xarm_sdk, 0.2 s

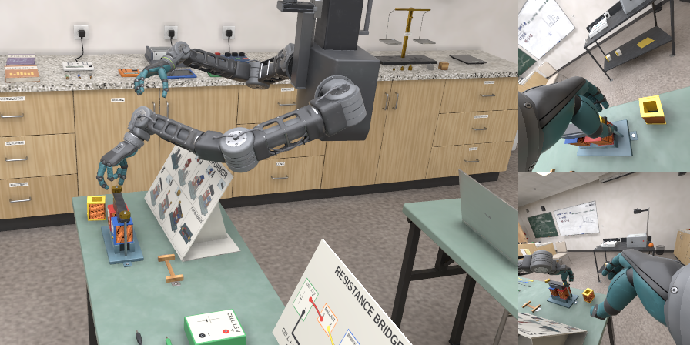R 542 -306 347, 5 72 -69, 95 17 25, 69, tips 15 5 124, 21 88 126, 4 89 125, -12 89 122. L 688 39 161, 3 2 -100, -89 -45 -3, 35, tips 14 -22 125, 24 -71 125, 6 -73 125, -10 -40 66. Base. Camera 689 1808 1024, -23 -88 -42, -97 22 8
right.set_servo_cartesian([541.8, -305.6, 347.0, 160.0, -42.5, 113.9])
right.set_gripper_position(608)
right.move_thumb(14.8, 5.0, 124.2)
right.move_index(20.8, 88.5, 125.8)
right.move_middle(3.7, 88.7, 125.5)
right.move_ring(-12.1, 88.8, 121.8)
left.set_servo_cartesian([687.5, 39.2, 161.2, -178.1, 0.3, -63.1])
left.set_gripper_position(312)
left.move_thumb(14.4, -21.9, 124.7)
left.move_index(24.1, -71.1, 125.4)
left.move_middle(6.2, -73.1, 125.4)
left.move_ring(-9.9, -40.2, 66.0)
base.move(0.0, 0.0, 0.0)

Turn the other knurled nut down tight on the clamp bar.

right.set_servo_cartesian([542.6, -303.9, 347.3, 159.9, -42.6, 114.0])
right.set_gripper_position(607)
right.move_thumb(14.8, 4.9, 124.2)
right.move_index(20.8, 88.3, 125.8)
left.set_servo_cartesian([694.8, 65.3, 162.1, -178.0, 0.1, -63.2])
left.set_gripper_position(304)
left.move_thumb(15.2, -21.9, 124.5)
left.move_index(23.7, -71.7, 124.8)
left.move_middle(6.5, -71.1, 125.0)
left.move_ring(-9.9, -40.1, 65.5)
